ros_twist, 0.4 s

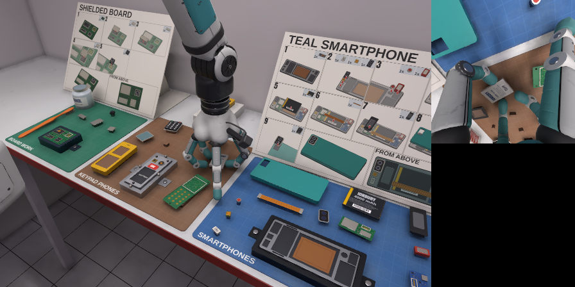R 507 -246 9, 0 0 -100, 3 100 -1, 43, tips 0 -29 133, 112 -36 130, 17 24 132, -17 24 133, -113 -36 129. Camera -36 -399 472, 78 22 -58, 26 -96 -1

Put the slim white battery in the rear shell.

twist: {linear: {x: 0.000, y: 0.000, z: 0.000}, angular: {x: 0.00, y: 0.00, z: 0.00}}
gripper: {position: 0.031}
thumb: {thumb_x: 0.000, thumb_y: 0.016, thumb_z: 0.000}
index: {index_x: -0.002, index_y: 0.000, index_z: 0.003}
middle: {middle_x: -0.008, middle_y: -0.012, middle_z: 0.000}
ring: {ring_x: 0.008, ring_y: -0.011, ring_z: 0.000}
little: {little_x: 0.000, little_y: 0.000, little_z: 0.000}
